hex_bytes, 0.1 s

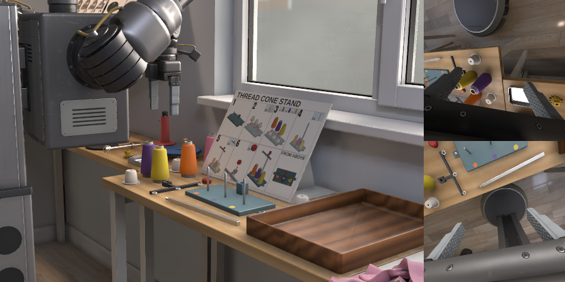R -122 212 1525, 0 100 0, 49 0 -87, 110. L -365 278 1918, 22 92 -33, -22 38 90, 110. Base. Camera 482, 0 19 98, 100 -1 0

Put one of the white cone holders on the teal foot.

8008008008008008000007EB7888AD86980F8C0000800800800
